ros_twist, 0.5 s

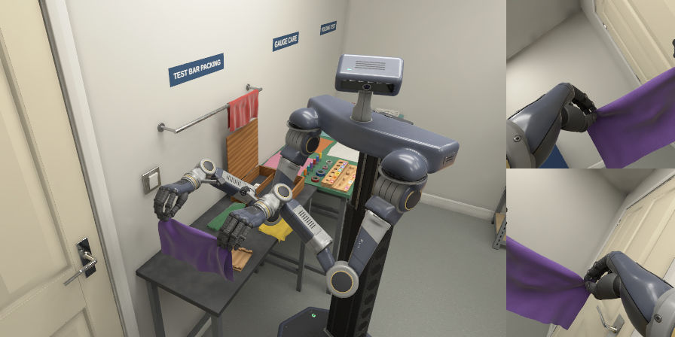R 640 -171 1183, 63 43 -65, 60 27 75, 0, tips 13 45 123, 21 57 126, 4 57 125, -12 51 121, -27 53 110. L 552 25 1184, 74 18 -64, -60 -26 -76, 0, tips 15 -44 123, 21 -56 125, 4 -55 124, -12 -50 120, -27 -53 109. Base. Camera 897 695 1831, -48 -73 -48, -84 54 1

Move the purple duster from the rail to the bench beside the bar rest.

right_twist: {linear: {x: 0.027, y: -0.055, z: -0.170}, angular: {x: -0.06, y: 0.13, z: 0.04}}
right_gripper: {position: 0.000}
right_thumb: {thumb_x: 0.000, thumb_y: 0.000, thumb_z: 0.000}
right_index: {index_x: 0.000, index_y: 0.000, index_z: 0.000}
right_middle: {middle_x: 0.000, middle_y: 0.000, middle_z: 0.000}
right_ring: {ring_x: 0.000, ring_y: 0.000, ring_z: 0.000}
right_little: {little_x: 0.000, little_y: 0.000, little_z: 0.000}
left_twist: {linear: {x: 0.018, y: -0.059, z: -0.173}, angular: {x: -0.07, y: 0.15, z: 0.05}}
left_gripper: {position: 0.000}
left_thumb: {thumb_x: 0.000, thumb_y: 0.000, thumb_z: 0.000}
left_index: {index_x: 0.000, index_y: 0.000, index_z: 0.000}
left_middle: {middle_x: 0.000, middle_y: 0.000, middle_z: 0.000}
left_ring: {ring_x: 0.000, ring_y: 0.000, ring_z: 0.000}
left_little: {little_x: 0.000, little_y: 0.000, little_z: 0.000}
cmd_vel: {linear: {x: 0.000, y: 0.000}, angular: {z: 0.000}}
